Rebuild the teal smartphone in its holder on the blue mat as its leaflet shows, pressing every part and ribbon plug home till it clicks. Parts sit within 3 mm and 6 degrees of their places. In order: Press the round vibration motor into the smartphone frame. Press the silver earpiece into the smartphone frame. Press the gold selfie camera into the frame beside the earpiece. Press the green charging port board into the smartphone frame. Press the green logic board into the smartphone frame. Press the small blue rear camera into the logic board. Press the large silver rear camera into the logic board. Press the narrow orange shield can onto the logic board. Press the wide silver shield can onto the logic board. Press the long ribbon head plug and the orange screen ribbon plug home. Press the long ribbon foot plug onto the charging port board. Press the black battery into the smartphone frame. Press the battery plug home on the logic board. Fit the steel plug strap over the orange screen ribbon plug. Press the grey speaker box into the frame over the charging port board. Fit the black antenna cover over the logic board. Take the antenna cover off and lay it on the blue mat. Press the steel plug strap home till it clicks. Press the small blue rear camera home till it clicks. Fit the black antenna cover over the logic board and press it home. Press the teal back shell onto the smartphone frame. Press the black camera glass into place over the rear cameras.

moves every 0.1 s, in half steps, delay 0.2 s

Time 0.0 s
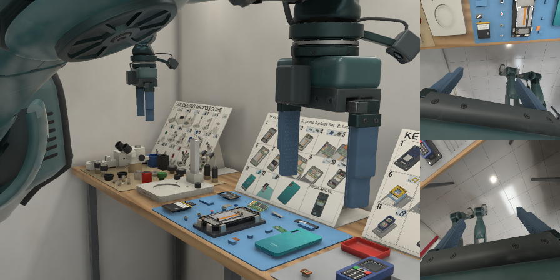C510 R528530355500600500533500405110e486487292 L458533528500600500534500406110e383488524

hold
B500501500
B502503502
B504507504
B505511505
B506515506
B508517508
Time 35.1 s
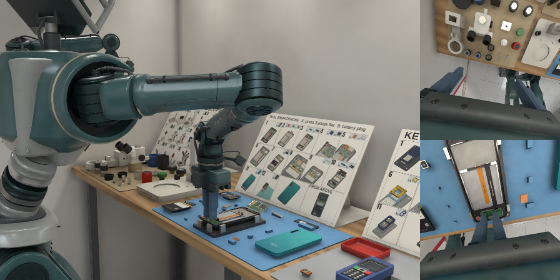C510 R501595509500600499559500419013e523509444 L411533638500600500560500420110e341488612

R500518500
R500520500
R500528500
R498532498
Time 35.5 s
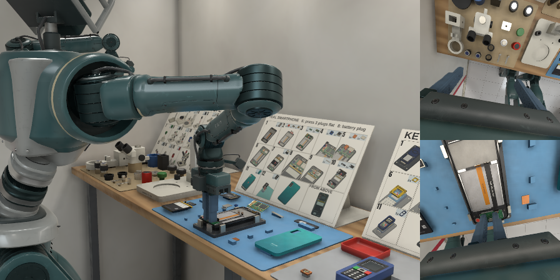C510 R501597509500600499559499419013e523510444 L411533638500600500560500420110e341488612

R498532498
hold
hold
R498518500
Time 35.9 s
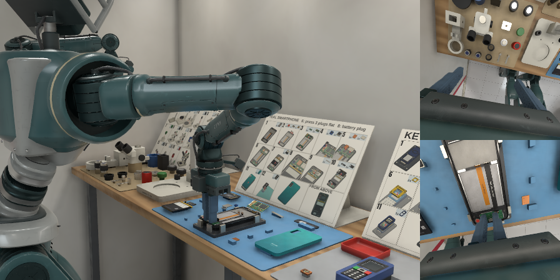C510 R501598509501600500559499419013e523511444 L411533637500600500560500420110e341488612

R498502500
R498486500
R502470502502500500500
R515464518503500497500
R529468535506500493540
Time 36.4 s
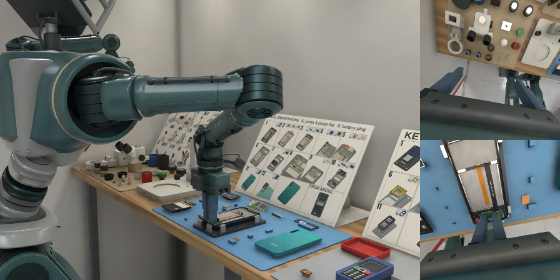C510 R501596509500600499559499419013e523509443 L411533638500600500560500420110e341488612

R546478553508500490540e503482531
R557490568509502486540
R567500580512502484540
R573508586514500483540
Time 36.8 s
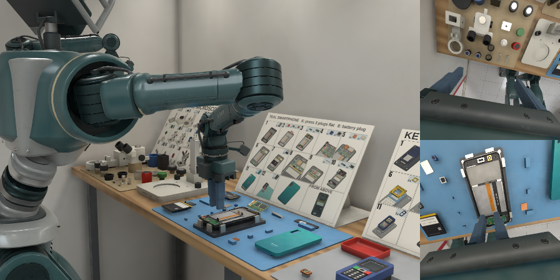C510 R509589519506600504559500419027e523506450 L411533638500600500560500420110e341487612

R579514589514500481536
R577522588514500481500
R570528583512500482500e498522567
R562532575512500484500e495522560
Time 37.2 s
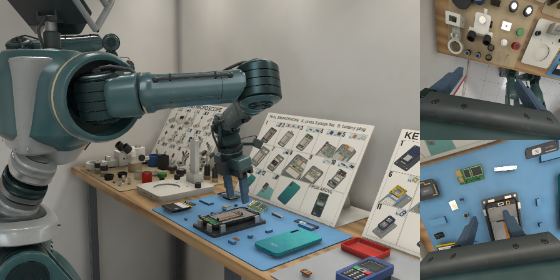C510 R523591535518598513558500419058e524508459 L411533638500600500560500420110e341487612

R550530560511500486500
R538522541506500489500
R520510521503500495500
R505504507
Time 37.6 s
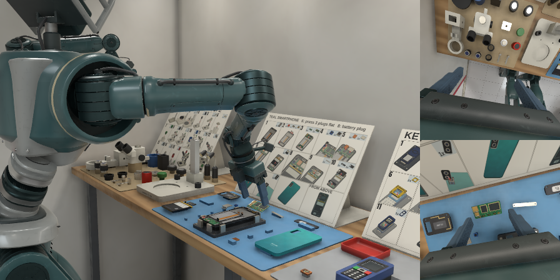C510 R537598553530593521558500419076e523515473 L411533638500600500560500420110e341488612

hold
hold
R498504498502498500500
R496508499503498503500
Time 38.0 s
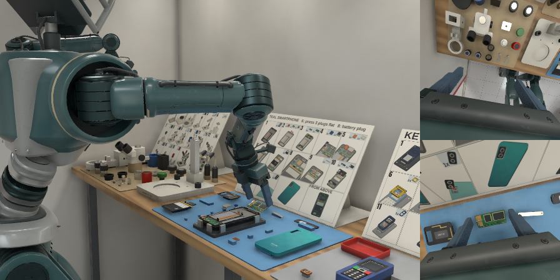C510 R538599555531592522558500419076e522515474 L411533638500600500560500420110e341488612

R496510499503498503500
R498510500
R500510500
R500510500
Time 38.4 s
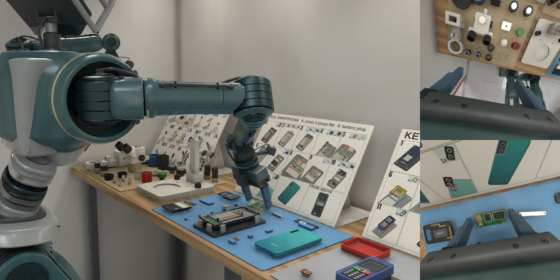C510 R538600555529592525559503419076e523516473 L411533638500600500560500420110e341488612

hold
hold
R500500500500500500487
hold
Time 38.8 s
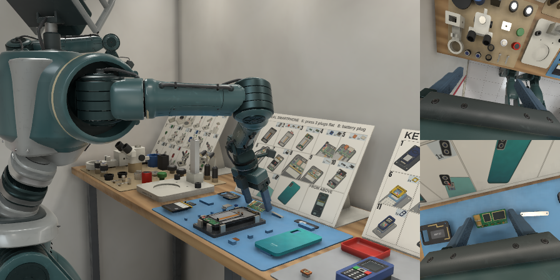C510 R538602555529592525559503419076e523517473 L411533638500600500560500420110e341488612

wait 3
R500500500500500500495
hold
hold
R494478489497500503500
R488456473492500508500
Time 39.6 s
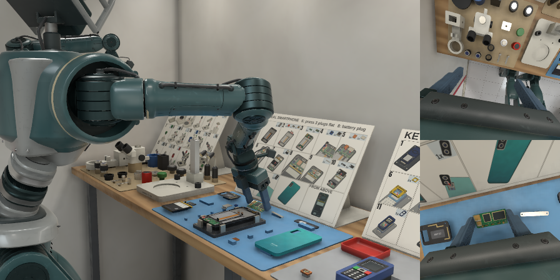C510 R538602555529592525559503419067e523517473 L411533638500600500560500420110e341488612

R473454445486500519500
R459464415480500528500
R453476404476500534500
R453484406474500533500
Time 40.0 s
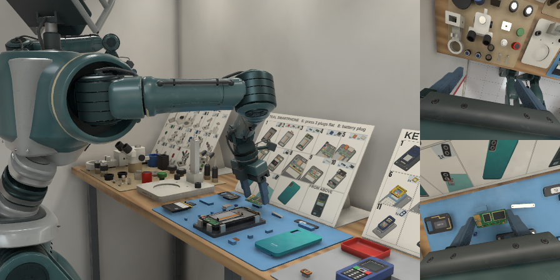C510 R533594546520597517559502419067e524511464 L411533638500600500560500420110e341488612

R466496431480500524500
R482506461489500514500
R492516482
R497522495
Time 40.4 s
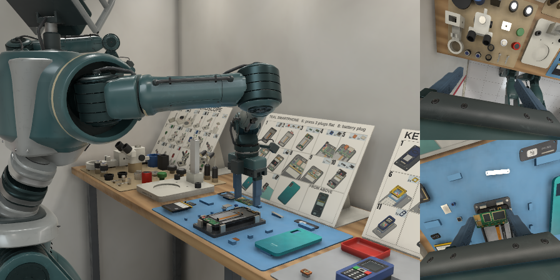C510 R526591528500600502558502419067e524510456 L411533638500600500560500420110e341488612

R500518500
R500512500
R500508500
hold
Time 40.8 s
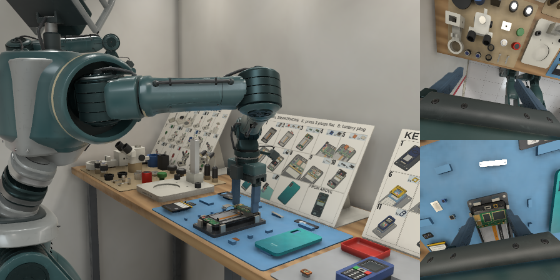C510 R525595527499600501558501419067e524512456 L411533638500600500560500420110e341488612

hold
hold
R500502500
R500504500502500500500
R500506500e500496500
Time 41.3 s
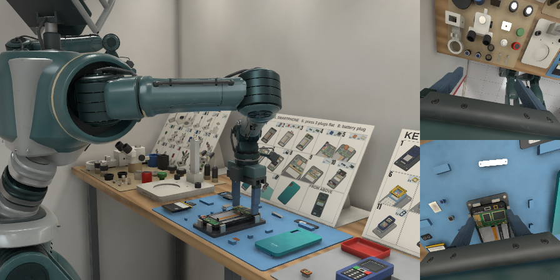C510 R525596527499600501558501419067e524512456 L411533638500600500560500420110e341488612

R500504500500500500510
R500502502500500500505
hold
R500494500
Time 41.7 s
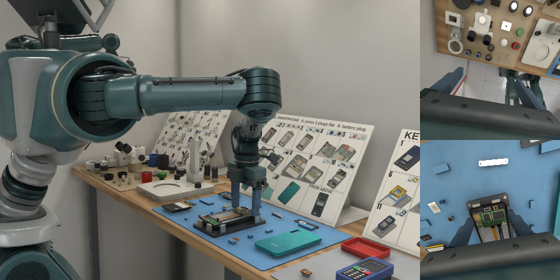C510 R525597527499600501558502419076e524512456 L411533638500600500560500420110e341487612

R500490500
R502492498
R503496495500500500460
R503498495498500500460
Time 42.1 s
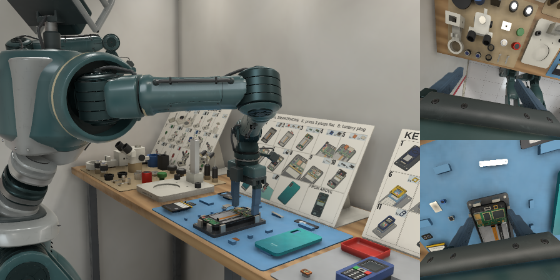C510 R525596527498600501558502419072e524511456 L411533638500600500560500420110e341488612

R503500495497500497460
R503502497498500498460
hold
R500502500
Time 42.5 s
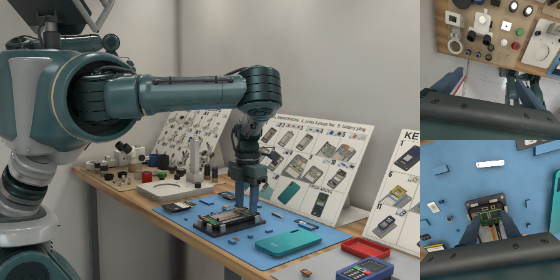C510 R526595526500600500558500419036e524511456 L411533638500600500560500420110e341488612

hold
hold
R500502500
R500504500
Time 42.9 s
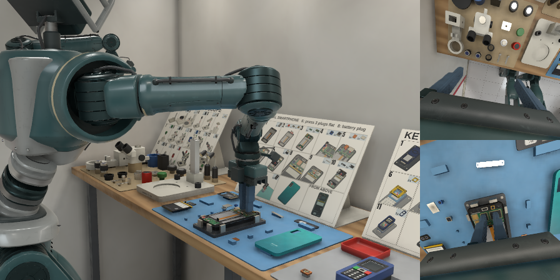C510 R526596526500600500558500419014e524511456 L411533638500600500560500420110e341488612

R500506500
R500512500
R500518500
R500524500
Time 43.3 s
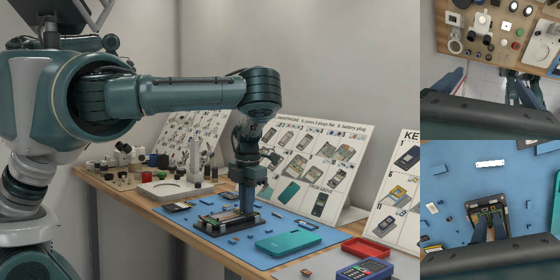C510 R526597526500600500558500419014e524512456 L411533638500600500560500420110e341488612

R500532498
R500532498
hold
hold
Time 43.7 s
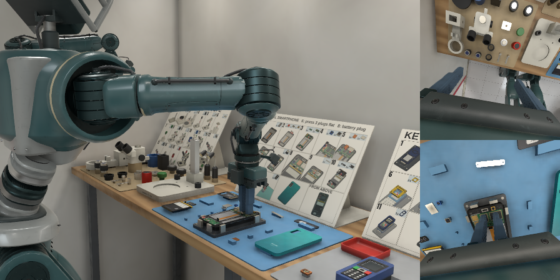C510 R526597526500600501558500419014e524512456 L411533637500600500560500420110e341488612

hold
R500510498
R500488502
R497470514
R496462530500502498503
R493476543
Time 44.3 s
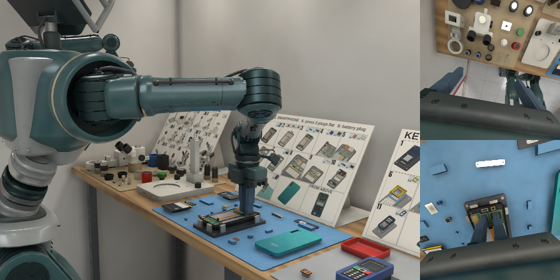C510 R526595527499600500558500419014e524511456 L412533638500600500560500420110e341488612

R492494556500504500500
R490508563500504500500
R489518567500504500500e491508568
R490528565500504500500
